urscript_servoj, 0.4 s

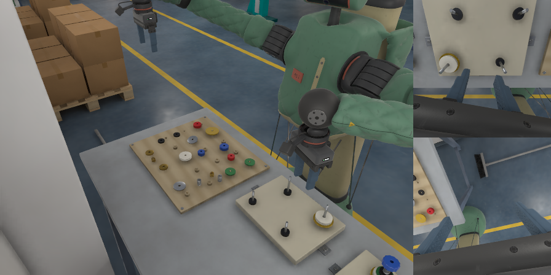R joints 125 64 -100 111 -68 104 -131, 645 -367 1091, 0 0 -100, 0 -100 0, 110. L joints 131 76 -119 130 104 -93 41, 545 386 934, 0 0 -100, -19 -98 0, 43. Torso joints 466. Camera 1048 765 1497, -40 -70 -59, -86 52 -3
servoj([2.1829, 1.1084, -1.7469, 1.9453, -1.1822, 1.8127, -2.2795]) # right
rq_move(0) # right
servoj([2.2936, 1.3190, -2.0710, 2.2749, 1.8208, -1.6177, 0.7218]) # left
rq_move(155) # left
set_torso([0.466])

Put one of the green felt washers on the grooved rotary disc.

servoj([2.1836, 1.1096, -1.7464, 1.9471, -1.1819, 1.8126, -2.2787]) # right
servoj([2.2387, 1.0803, -2.0575, 2.3178, 1.8599, -1.4546, 1.0550]) # left
